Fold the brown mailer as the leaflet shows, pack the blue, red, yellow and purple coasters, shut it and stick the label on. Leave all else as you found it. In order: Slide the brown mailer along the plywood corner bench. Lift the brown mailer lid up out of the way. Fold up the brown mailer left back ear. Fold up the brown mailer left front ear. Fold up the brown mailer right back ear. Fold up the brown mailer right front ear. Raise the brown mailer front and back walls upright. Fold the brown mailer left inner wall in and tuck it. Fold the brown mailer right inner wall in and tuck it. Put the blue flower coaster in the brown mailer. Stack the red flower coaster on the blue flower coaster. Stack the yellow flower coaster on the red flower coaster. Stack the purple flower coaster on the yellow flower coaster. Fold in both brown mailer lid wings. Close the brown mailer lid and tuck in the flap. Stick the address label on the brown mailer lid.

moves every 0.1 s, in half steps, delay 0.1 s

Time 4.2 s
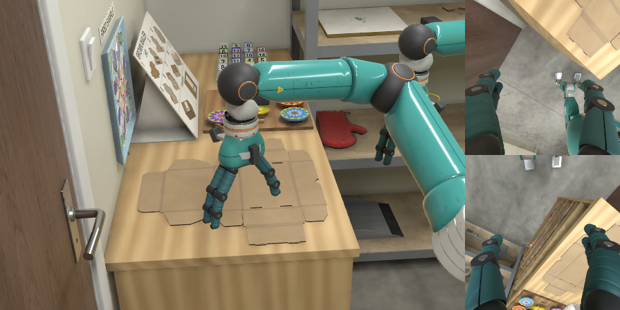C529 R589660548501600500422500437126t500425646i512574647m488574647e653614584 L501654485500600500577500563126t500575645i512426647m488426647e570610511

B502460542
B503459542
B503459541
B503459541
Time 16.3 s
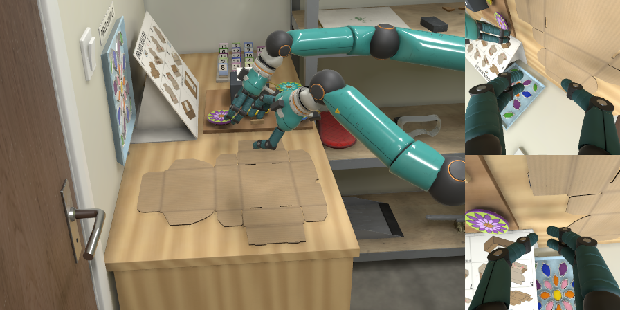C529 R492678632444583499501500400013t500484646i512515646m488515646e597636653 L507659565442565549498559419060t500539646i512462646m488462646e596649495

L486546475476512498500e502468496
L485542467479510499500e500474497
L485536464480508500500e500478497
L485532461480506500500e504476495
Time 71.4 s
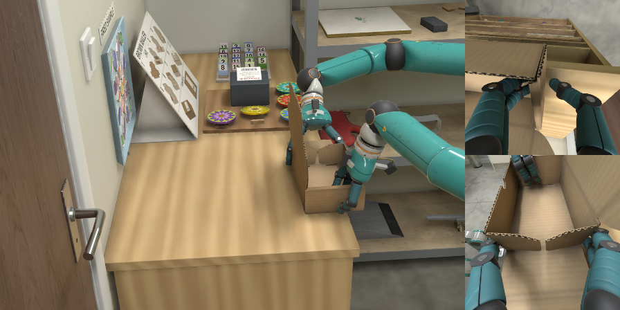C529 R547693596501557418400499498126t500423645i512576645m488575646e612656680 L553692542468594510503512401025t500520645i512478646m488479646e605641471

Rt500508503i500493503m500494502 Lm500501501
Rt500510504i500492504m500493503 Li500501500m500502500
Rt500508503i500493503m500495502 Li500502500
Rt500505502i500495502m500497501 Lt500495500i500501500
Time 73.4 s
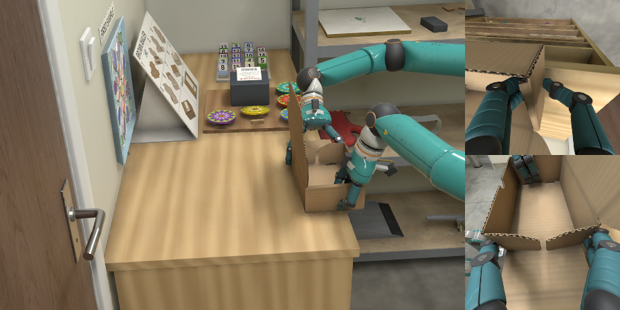C529 R547693597501557418400499498126t500424645i512577645m488575646e612656680 L553692542469594511502512401004t500508644i512486644m488487645e605641470

Rt500508503i500492503m500494502
Rt500507503m500494502
R500500500t500504502i500496502m500497501
Rt500499500i500501500m500501500
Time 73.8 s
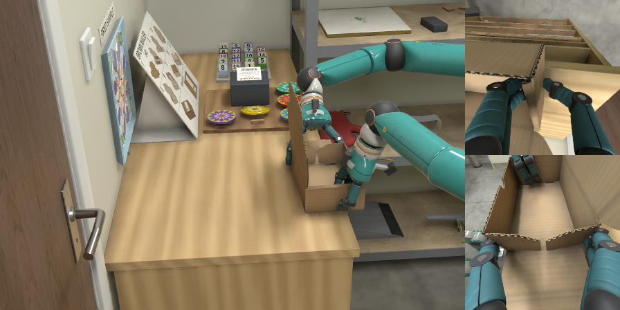C529 R547693597501557418400499498126t500424645i512576645m488575646e612656680 L553692542469594511503512401004t500507644i512486644m488487645e605641470

R498494511500498500500t500498499i500503499m500503499
R497482530500496500500t500498498i500503498m500504498
R500468553499490506500t500512504i500489504m500491503 Lt500479488i500511497m500513495
R507454572500484513500t500522507i500481506m500483505
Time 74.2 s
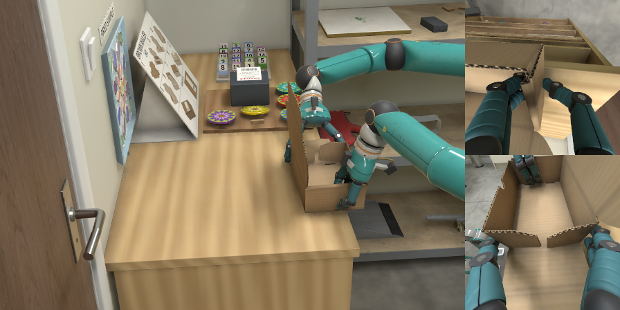C529 R547691601503557418400499495126t500422644i512579644m488578645e613655681 L553692543469594511502512401004t500507644i512486645m488486645e605641470

R516446571499478526500t500530508i500476508m500476507e525470529
R522442551500470540500t500500498i500499499m500498499
R520444523500466550500i500503497m500504497
R512450496501462554500t500487495m500507496
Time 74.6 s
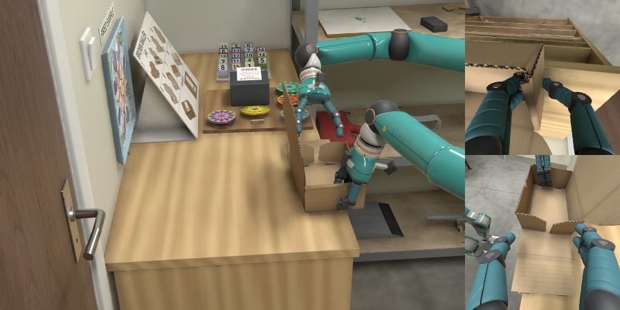C529 R551679614505558419406475477103t500441649i512563650m488561650e618649687 L553692543469594511502512401004t500507644i512486645m488486645e605641470

R505454476502460556500t500498497i500500498m500501498
R502460463504462555500t500505499i500497499m500497499
R499470456506464551500t500508500i500496500m500496500e481486482
R494482446508466547500i500495500m500496500
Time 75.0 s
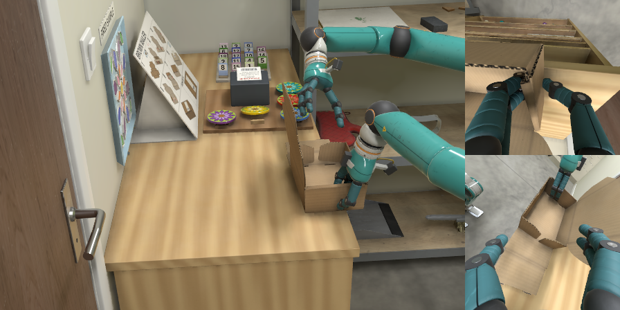C529 R552669609503562422435442451110t500436645i512564647m488563647e616647684 L553692542469594511503512401004t500507644i512486645m488486645e605641470

R494490449508472537500t500502500i500495500m500495500
R497496472505486519500i500495500
Rt500501500i500495500m500496500
Rt500502500i500495500m500495500
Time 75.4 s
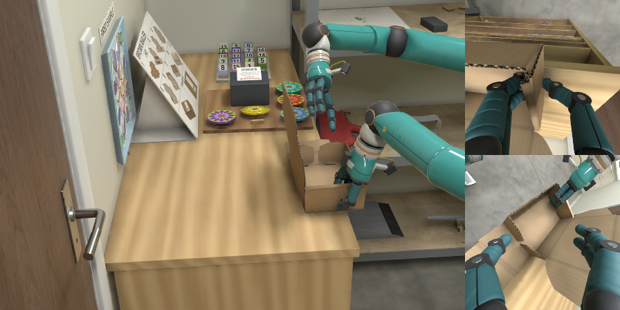C529 R551667600502567425458433439101t500440646i512558647m488558647e612646681 L553692542469594511503512401004t500507644i512486645m488486645e605641470

R500500500500500500500t500503500i500495500
Rt500503500i500495500m500495500
Rt500503500i500495500m500495500
Rt500503500i500495500m500495500
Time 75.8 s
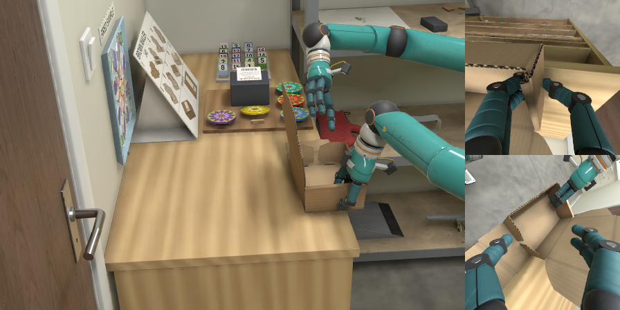C529 R551667601502567425458433439091t500444646i512551646m488552647e612646681 L553692542469594511503512401004t500507644i512485645m488486645e605641470

Rt500504500i500495500m500495500
Rt500504500i500495500m500495500
Rt500504500i500495500m500495500
Rt500504500i500495500m500495500
Rt500504500i500495500m500495500
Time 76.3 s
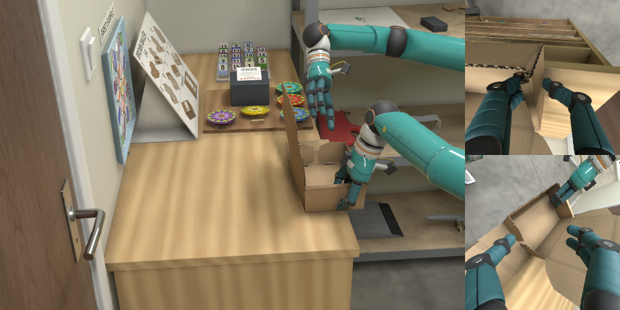C529 R551667601502567425458433439079t500449646i512545646m488545647e612646681 L553692542469594511503512401004t500507644i512485645m488486645e605641470

Rt500504500i500495500m500495500
Rt500504500i500495500m500495500
Rt500504500i500495500m500495500
Rt500504500i500495500m500495500
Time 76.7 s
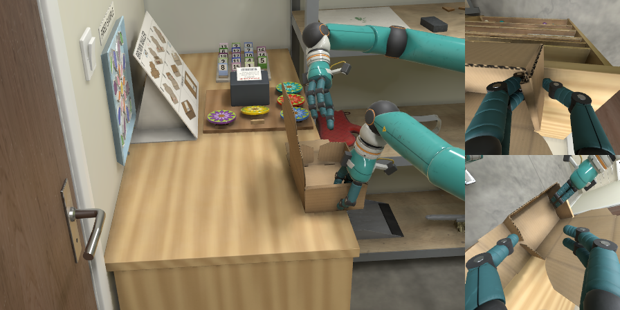C529 R551667601502567425458433439070t500453646i512540646m488541647e612646681 L553692542469594511503512401004t500507644i512485645m488486645e605641470

Rt500504500i500495500m500495500
Rt500505500i500495500m500495500
Rt500505500i500495500m500495500
Rt500505500i500495500m500495500
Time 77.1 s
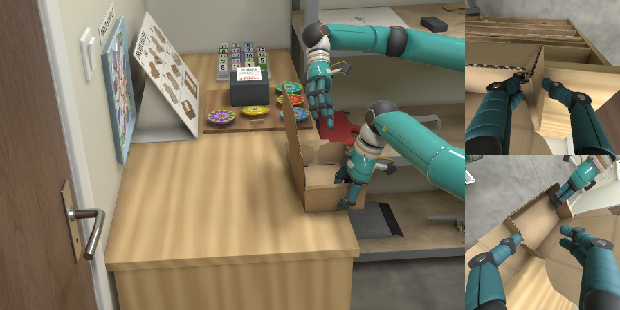C529 R551667601502567425458433439060t500458646i512534646m488535647e612646681 L553692542469594511503512401004t500507644i512485645m488486645e605641470

Rt500505500i500495500m500495500
Rt500505500i500495500m500495500
Rt500505500i500495500m500495500
Rt500505500i500495500m500495500
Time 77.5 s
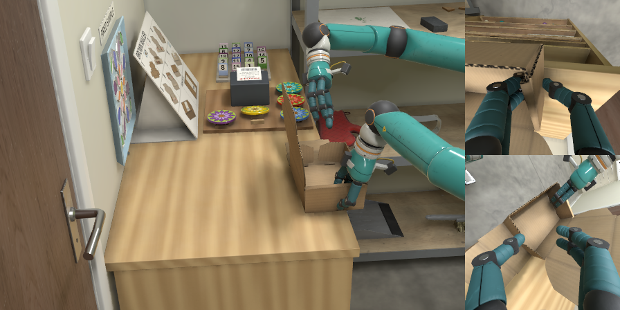C529 R551667601502567425458433439047t500464646i512528647m488529647e612646681 L553692542469594511503512401004t500507644i512485645m488486645e605641470

Rt500505500i500495500m500495500
Rt500505500i500495500m500495500
Rt500505500i500495500m500495500
Rt500505500i500495500m500495500
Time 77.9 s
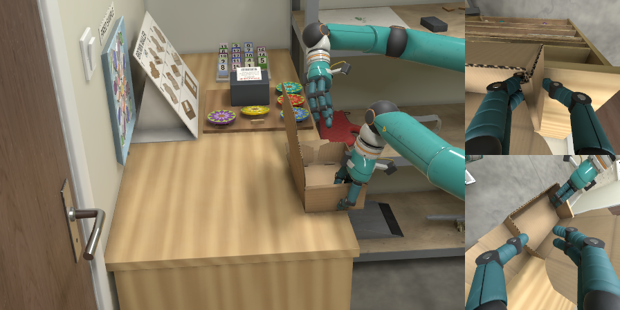C529 R551667601502567425458433439036t500470646i512523647m488523647e612646681 L553692542469594511503512401004t500507644i512485645m488486645e605641470

Rt500505500i500495500m500495500
Rt500505500i500495500m500495500 Lt500479487i500511497
Rt500505500i500495500m500495500
Rt500505500i500495500m500495500
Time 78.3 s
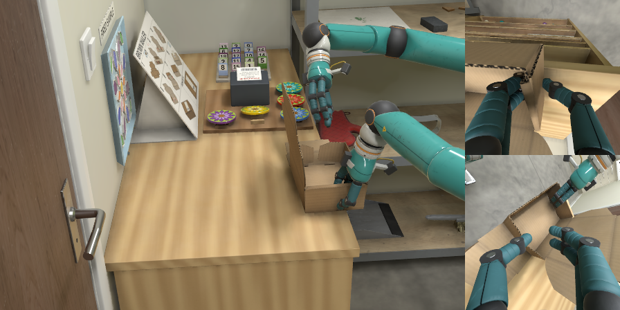C529 R551667601502567425458433439026t500475646i512518647m488518647e612646681 L553692542469594511503512401004t500507644i512485645m488486645e605641470

Rt500505500i500495500m500495500
Rt500505500i500495500m500495500
Rt500505500i500495500m500495500
Rt500505500i500495500m500495500
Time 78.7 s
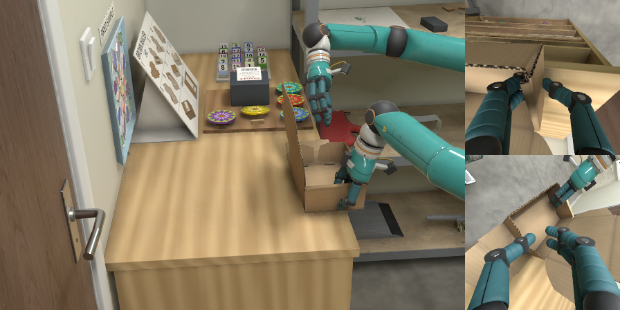C529 R551667601502567425458433439013t500482646i512511647m488512647e612646681 L553692542469594511503512401004t500507644i512485645m488486645e605641470

Rt500505500i500495500m500495500
Rt500505500i500495500m500494500
Rt500505500i500495500m500495500
R500500497500502497500t500499500i500507500m500506500
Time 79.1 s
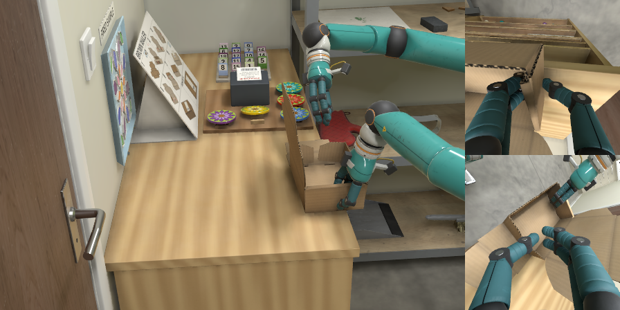C529 R551667601502567425458433439001t500488646i512506647m488506647e612646681 L553692542469594511503512401004t500507644i512485645m488486645e605641470

R504496482500510487500t500489500i500516500m500516500
R508490464499518476500t500499500i500506500m500506500
R510488457499522468500t500494500i500509500m500509500
R510490457500524467500i500504500m500504500
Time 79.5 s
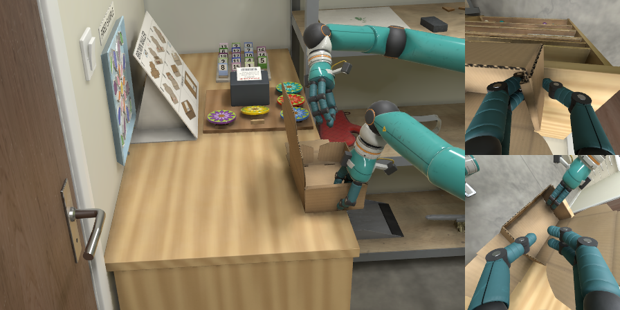C529 R552666594504566425441441445015t500483646i512515647m488516647e610646678 L553692542469594511503512401004t500507644i512485645m488486645e605641470

R508490458501524469500t500488500i500512500m500512500
R507490457500522470500t500497500i500503500m500503500
R509494456498522471500t500492500i500509500m500509500
R508502454499520473500t500486500i500514500m500514500
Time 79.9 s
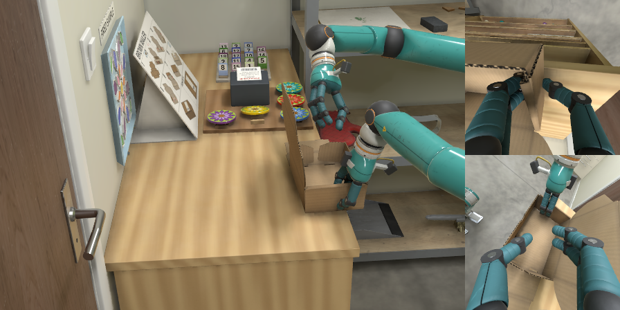C529 R554664584505565424420457458031t500475646i512523647m488523647e607644674 L553692542469594511503512401004t500507644i512485645m488486645e605641470

R508512454499518476500t500478500i500522500m500522500e489498483
R506516452499518476500t500474500i500526500m500526500e489498483
R505520451499516478500t500477499i500524499m500524499
R505524451500516480500i500516499
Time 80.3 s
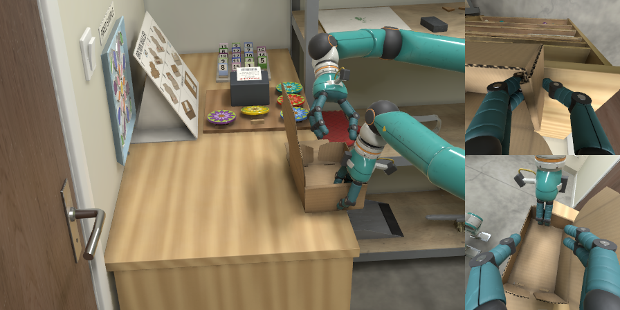C529 R555667574507563423409473470085t500448646i512550647m488550648e604645670 L553693542469594511503512401004t500507644i512485645m488486645e605641470

R505522451500516480500
R506522452500514480500t500497500
R504520456499510486500
R502518463500506493500 Lt500478486m500512496
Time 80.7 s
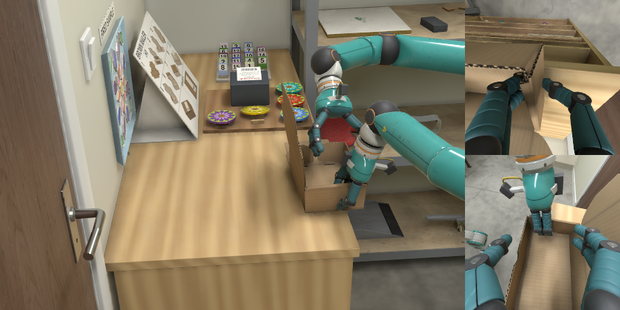C529 R556672563508562422403486479100t500441645i512558646m488558646e601647664 L553692542469594511503512401004t500507644i512485645m488486645e605641470

R503516470499504496500
R503514475
R502514476
R502516476e493498485
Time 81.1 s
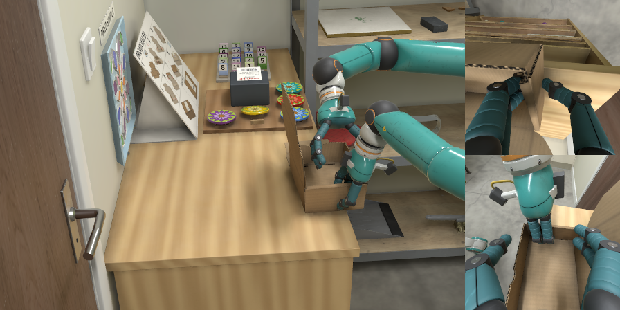C529 R557675557508561421403488481100t500440646i512558646m488558646e599648660 L553692542469594511503512401004t500506644i512485646m488486645e605641470

R502516476e493498485
R502512476
R502510486
hold
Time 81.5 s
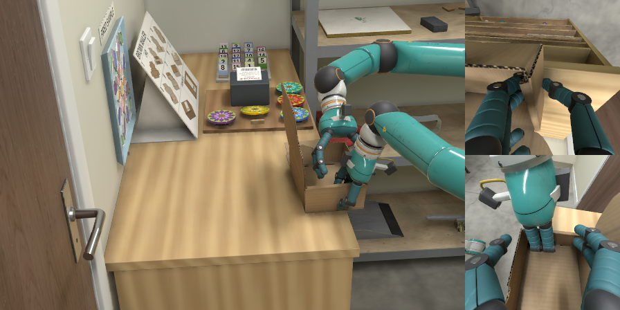C529 R557678553507562422403488481100t500440646i512558646m488558646e598649657 L553692542469594511503512401004t500506644i512485646m488486645e605641470

hold
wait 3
R501496502
hold
R502498499
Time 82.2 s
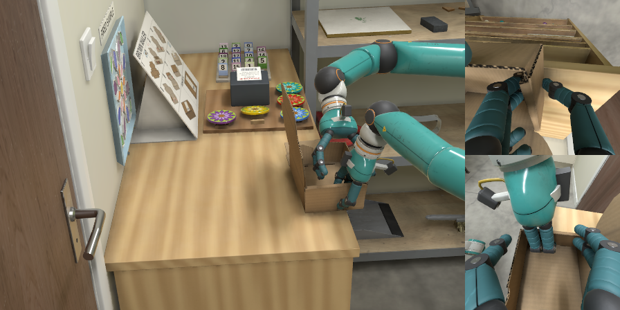C529 R557678553507561421403488481100t500440646i512558646m488558646e598648658 L553692542469594511503512401004t500506644i512485646m488486645e605641470

hold
hold
R500510497
R501520494498502501500
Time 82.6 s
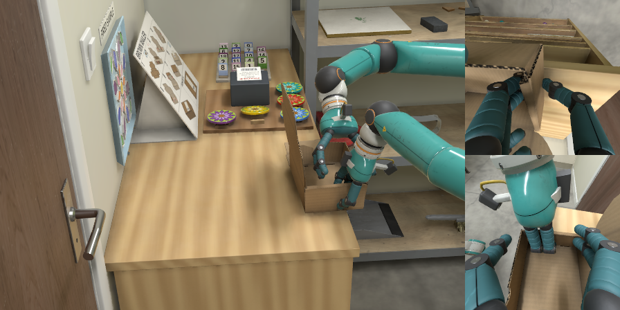C529 R557678553507561421403487481100t500440646i512558646m488558646e598648658 L553692542469594511503512401004t500506644i512485646m488486645e605641470

R500524493
R498522494
R494516495
R488506497
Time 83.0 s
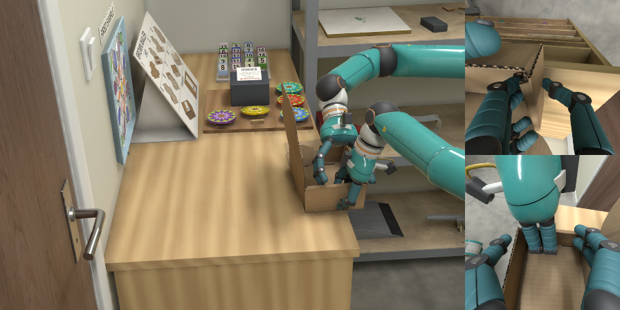C529 R557683551506561421403487482100t500440646i512558646m488558646e598652657 L553692542469594511503512401004t500506644i512485646m488486645e605641470

R486502498
R489502498
R491510502
R494518502
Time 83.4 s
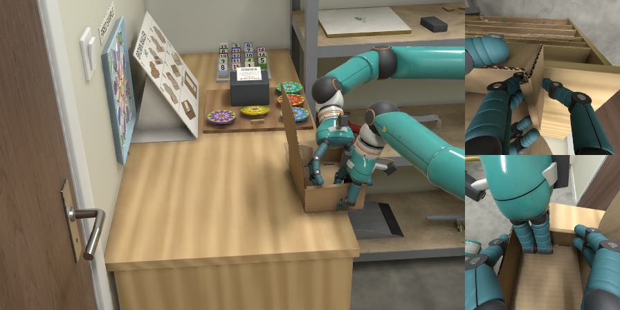C529 R554684551507561421403487482103t500438645i512558646m488558646e597653655 L553693542469594511503512401004t500506644i512485646m488486645e605641470

R497524502499500498500
R498526504t500503500
R498526504 Li500513495m500513495
Rt500503501
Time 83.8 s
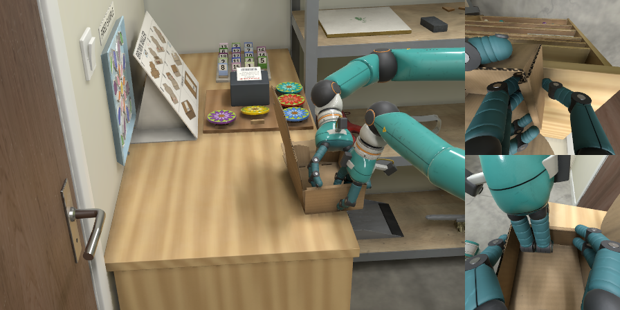C529 R554685551506559420403485482102t500439645i512559646m488558646e598654655 L553693542469594510503512401004t500506644i512485646m488486645e605641470

Rt500503501i500499501
hold
R497522502507502492500 Lt500481488i500511496m500512496
Ri500499502 Lt500484492i500508498m500508498
Lt500487494i500505499m500506499
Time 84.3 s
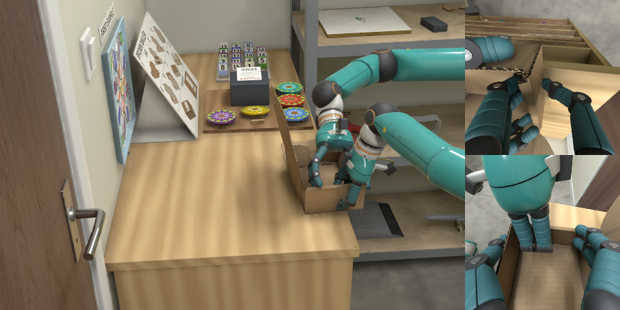C529 R554685551505559420403484482102t500440645i512559646m488558646e598655656 L553693542469594510503512401004t500506644i512485646m488486645e605641470

Rt500503501 Lt500489495i500504499m500504499
Lt500490495i500503499m500504499
Rt500504501i500498501 Lt500492496i500503499m500503499
Lt500493496i500502499
Rt500502500i500500501m500499500 Lt500494497m500502500
R497524502t500504501i500498501m500496501
R497526502505500494500t500508501i500495501m500493501 Lt500494497
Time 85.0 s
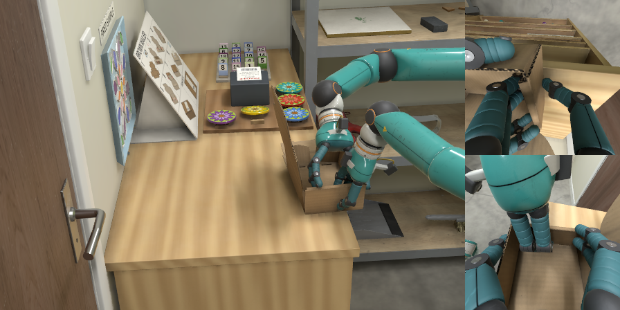C529 R554685551505559420403484482101t500440646i512559647m488557647e598655656 L553692542469594510503512401006t500507645i512483647m488484647e605641470

R495528504t500511501i500492501m500492501 Li500502499
R494528502505500494500t500512501i500491501m500492501 Li500502500
R494528502507498492500m500495500 Lt500495498
R497530502507498492500t500509500i500491501m500496500
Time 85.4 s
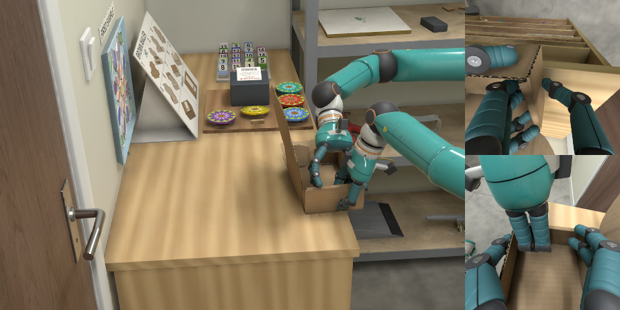C529 R554686551506559419404482480091t500445646i512558647m488549648e598655655 L553692542468594510503512401006t500507645i512483647m488484647e605641470

R497532502t500507500i500492501m500499500
R494532502508500494500t500504500i500494501m500502500 Lm500502499
Rt500502500i500495501m500504499 Lt500494497i500503499m500503499
R495532504507500492500t500502500i500496501m500504499
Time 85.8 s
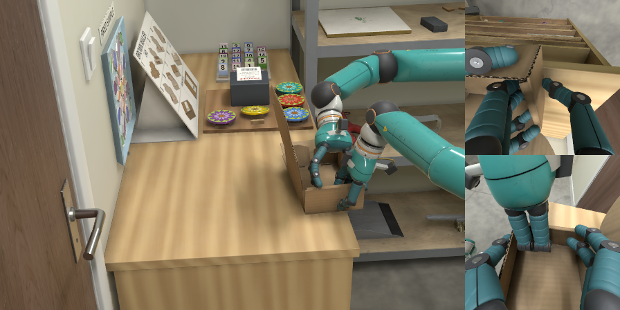C529 R554686551505559420404481480092t500444646i512558646m488549647e598655655 L553692542468594510503512401006t500507645i512483647m488484647e605641470

Rt500501500i500497501m500504499
Ri500498501m500503500
Rt500501500 Lt500492497i500504499m500505499
R497532502t500501500m500502500 Lt500486493i500510497m500510496
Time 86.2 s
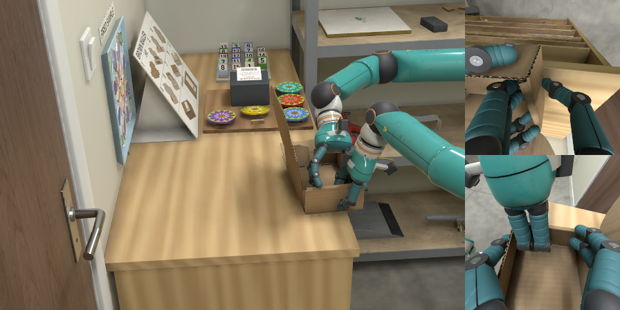C529 R554686551505559419404481480096t500443645i512558646m488553647e598656655 L553692542468594510503512401006t500507645i512483647m488485647e605641470

R497534502 Lt500479488i500516494m500516494
R497536502t500501500 Lt500478487i500516494m500517493
R497538502m500502500 Lt500484491i500512495m500512495
Rt500501500m500502500 Lt500495498i500504499m500504499
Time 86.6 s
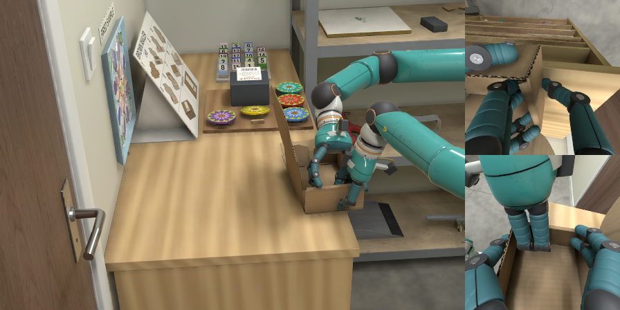C529 R554686550505558419404480480097t500442645i512558645m488554647e598656655 L553692542468594510503512401004t500505644i512484647m488486646e605641470

Rm500502500 Lt500501500i500499500m500499500
Rt500501501i500497502 Lt500503500i500497500m500497500
Ri500496502 Lt500503500i500496500m500496500
Rt500502501 Lt500504500i500496500m500495500
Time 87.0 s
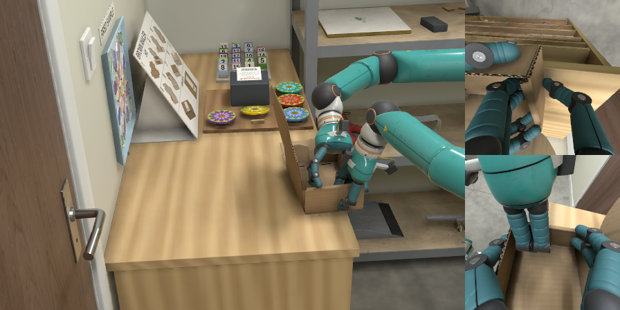C529 R554686550505558419404479479100t500440645i512559645m488556647e598656655 L554692542468594510503512401010t500509645i512481647m488483647e605641470

R495536504i500495502m500501500 Lt500510500i500496500
Rt500504501i500494502 Li500499500m500499500
Rt500505501i500493503 Li500503500m500502500
hold
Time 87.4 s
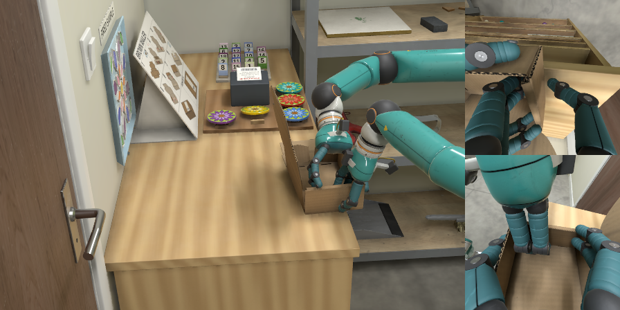C529 R554686551505558419404479479100t500441645i512559646m488556647e598656655 L554692543468594511503512401022t500518645i512479647m488480647e605641470

Ri500492503
Ri500494501m500498500
Rt500507501i500492501m500495501 Li500502499
Rt500509501m500494501
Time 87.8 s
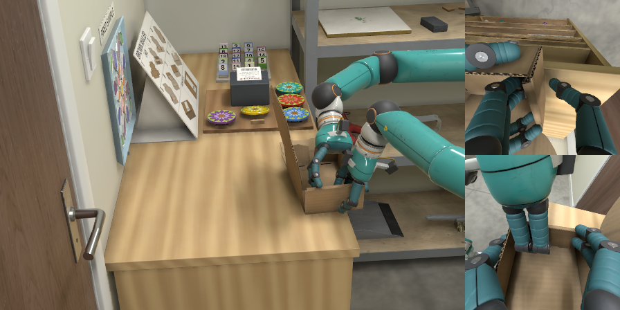C529 R554686551505558419404479480099t500441646i512559646m488555647e598656655 L554692543468594511503512401021t500519645i512481647m488482647e605641470

Li500502499
Rt500506500m500496500
Ri500494501
Rt500503500i500495501m500498500 L494504499
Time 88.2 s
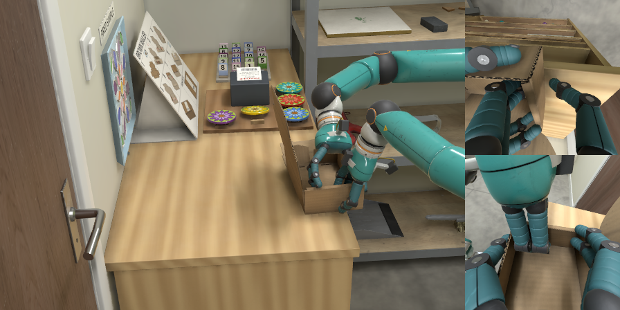C529 R554686551505558419404479480096t500443646i512559646m488553647e598656655 L554692543468594510503512401020t500519645i512481647m488482647e605641470

Rt500501500i500496501 L493504498i500502499
Rm500500501 L493504498
Rt500501500i500496501m500501500
Rt500501500i500497501
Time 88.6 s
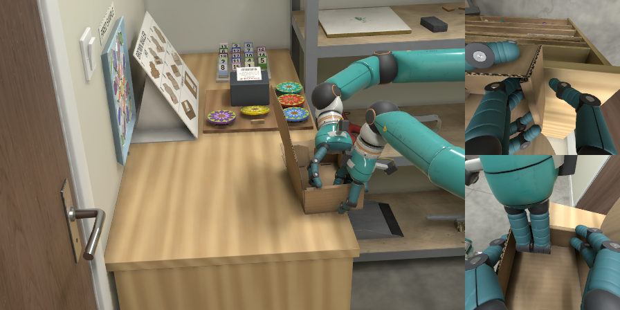C529 R554687550505558419404479480098t500441645i512559645m488554647e598656655 L553692542468594511503512401020t500519645i512482646m488482647e605641471

hold
hold
Li500502500
R495534504t500502501 Lt500496500i500500501m500505500
R495528504 L496502498502496499500i500499500
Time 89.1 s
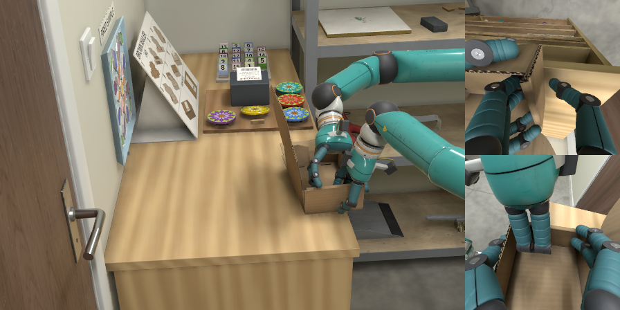C529 R554687550505559419404479479099t500440645i512560645m488554646e598656655 L553692542468594511503512401020t500519645i512482646m488482647e605641471

R495524504 L496500498504494499500m500506500
R496518505 L496498498504494499500t500496500m500501499
R496516505t500503500m500501500 L497498500504496499500t500496500
Rt500501500m500499500
